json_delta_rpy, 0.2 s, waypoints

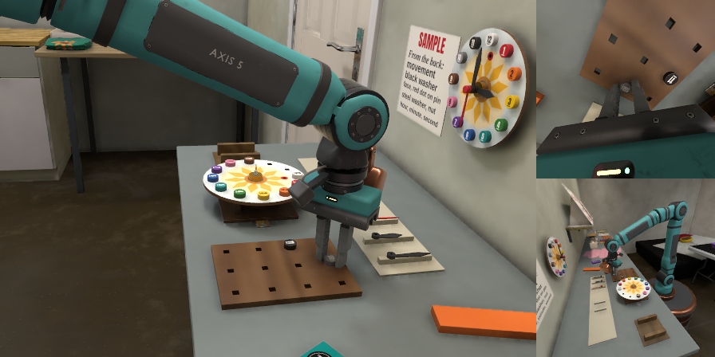R 586 14 19, 0 1 -100, -63 78 0, 22. Base. Camera 288 -531 414, 30 86 -41, 95 -31 5

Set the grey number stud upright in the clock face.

{"arm": {"position": {"x": -0.4, "y": 0.3, "z": 8.3}, "rotation": {"roll": 0.0, "pitch": -0.1, "yaw": 0.0}, "grip": 0.10}, "base": {"forward": 0.0, "left": 0.1, "turn_left": 0.0}}
